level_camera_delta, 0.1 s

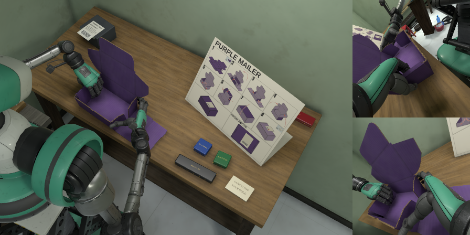R -212 1243 838, -77 28 57, 60 0 80, 96, tips 13 -36 106, 21 130 107, 4 128 109, -13 125 110, -29 121 89. L -359 1275 944, 0 100 0, -76 0 65, 17, tips 15 -29 125, 20 -62 125, 4 -59 126, -13 -57 122, -27 -58 109. Base. Camera 2103, 0 84 54, 100 0 0

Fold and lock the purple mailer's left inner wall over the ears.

R513496490500500499500t501501501i500499501m500500500r500500500l500501499 L501501499500500500483t500493498i500500500m500500500r500501500l500500500
